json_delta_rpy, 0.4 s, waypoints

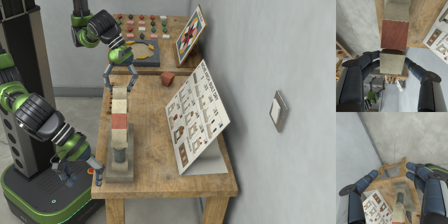R 692 -351 1016, 22 3 -97, -90 -39 -22, 61, tips 0 -39 145, 12 38 146, -12 38 146. L 492 15 1045, 31 -40 -86, 77 63 -2, 45, tips 0 31 145, 12 -31 147, -12 -31 146. Base. Camera 1207 -760 1772, -43 66 -62, 81 58 7

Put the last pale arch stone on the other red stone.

{"right": {"position": {"x": 0.0, "y": -0.3, "z": 0.0}, "rotation": {"roll": 0.0, "pitch": 0.0, "yaw": 0.1}, "thumb": {"thumb_x": 0.0, "thumb_y": -0.3, "thumb_z": 0.0}, "index": {"index_x": 0.0, "index_y": 0.4, "index_z": 0.0}, "middle": {"middle_x": 0.0, "middle_y": 0.4, "middle_z": 0.0}}, "left": {"position": {"x": -1.3, "y": 2.0, "z": -9.7}, "rotation": {"roll": 0.3, "pitch": -0.2, "yaw": 0.0}, "grip": 0.24, "thumb": {"thumb_x": 0.0, "thumb_y": -14.3, "thumb_z": -3.4}, "index": {"index_x": 0.0, "index_y": 11.4, "index_z": -2.1}, "middle": {"middle_x": 0.0, "middle_y": 11.2, "middle_z": -2.3}}, "base": {"forward": 0.3, "left": -0.3, "turn_left": 0.0}}
